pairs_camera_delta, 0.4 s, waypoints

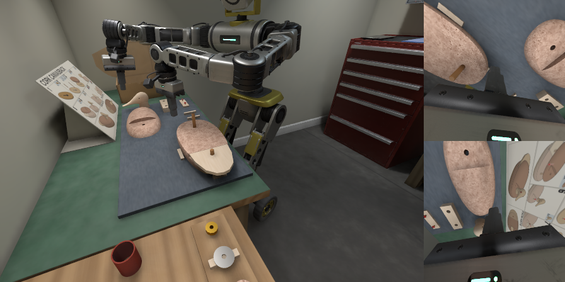R -372 -227 807, -11 81 58, -87 19 -45, 0. L -143 -106 725, 7 84 53, -71 -33 62, 0. Base. Camera 1197, -6 -84 -54

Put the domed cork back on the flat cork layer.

R: position x=-18 y=+46 z=+8 rotation rx=+6.5 ry=-15.8 rz=-16.1 | L: position x=-39 y=-31 z=+57 rotation rx=-1.9 ry=-25.5 rz=-16.0
